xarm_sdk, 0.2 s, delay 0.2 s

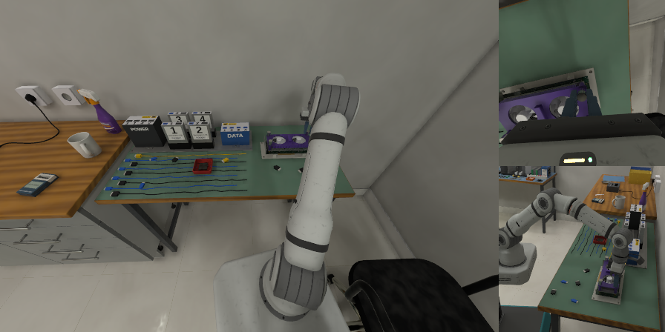R 630 -337 93, 0 0 -100, -34 -94 0, 17. Camera 1 131 590, 67 -17 -72, -24 -97 0
arm.set_servo_cartesian([629.8, -336.7, 93.4, 179.8, -0.2, -20.0])
arm.set_gripper_position(133)

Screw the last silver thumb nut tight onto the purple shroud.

arm.set_servo_cartesian([629.9, -336.5, 93.2, 179.8, -0.2, -17.7])
arm.set_gripper_position(249)
